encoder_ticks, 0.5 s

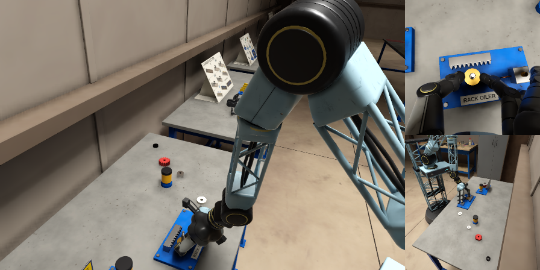R joints -26 38 -21 136 -30 -29 119, 641 99 35, 53 15 -84, 26 -97 -1, 31, tips 0 -29 175, 30 122 159, 0 25 178, -30 120 161. Torso joints 545. Base. Camera 188 527 773, 60 -63 -49, -70 -71 6
1747,2478,1810,3591,1709,1718,3407,31,0,-29,175,30,122,159,0,25,178,-30,120,161,545,0,0,2048

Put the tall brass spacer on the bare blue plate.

1747,2477,1810,3591,1709,1720,3407,33,0,-30,175,30,122,159,0,27,178,-30,119,161,545,0,0,2048
